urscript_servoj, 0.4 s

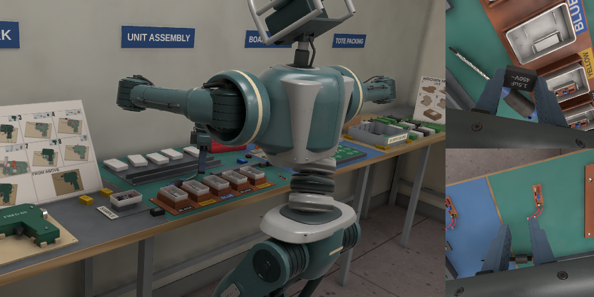R joints 100 91 -118 129 -102 76 -141, 301 -371 82, 0 0 -100, 0 100 0, 24. L joints 86 16 -101 104 -96 79 -39, 377 0 84, 0 0 -100, -78 63 0, 37. Torso joints 379. Base. Camera -705 987 618, 67 -67 -30, -68 -73 9
servoj([1.7434, 1.5922, -2.0620, 2.2450, -1.7753, 1.3209, -2.4608]) # right
rq_move(200) # right
servoj([1.5090, 0.2719, -1.7669, 1.8137, -1.6824, 1.3793, -0.6883]) # left
rq_move(168) # left
set_torso([0.379])
set_base([0.000, 0.000, 0.0000])

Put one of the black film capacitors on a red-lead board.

servoj([1.8470, 1.7739, -2.1261, 2.1172, -1.7701, 1.3561, -2.7584]) # right
servoj([1.4675, 0.0080, -1.7343, 1.6747, -1.6924, 1.4173, -0.1462]) # left
rq_move(181) # left
